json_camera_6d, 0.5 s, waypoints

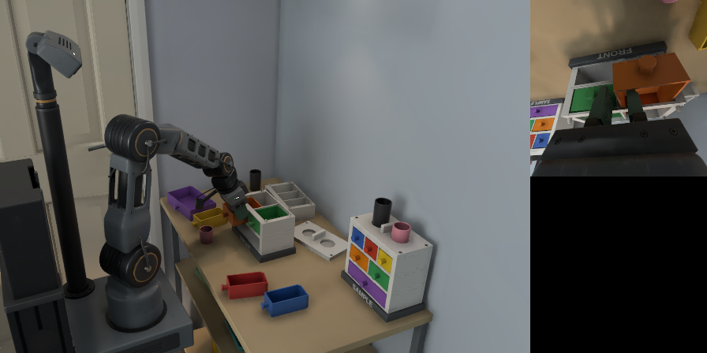R -77 112 1520, 32 77 55, -46 -38 80, 24. Base. Camera 870, 2 -91 -42
{"arm": {"position": [-0.077, 0.112, 1.520], "rotation": [-0.831, 0.506, -0.230, -0.455, -0.382, 0.804], "gripper": 0.024}, "base": [0.000, 0.000, 0.000]}

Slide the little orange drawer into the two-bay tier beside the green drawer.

{"arm": {"position": [-0.088, 0.088, 1.506], "rotation": [-0.830, 0.509, -0.226, -0.455, -0.386, 0.802], "gripper": 0.024}, "base": [0.000, 0.000, 0.000]}
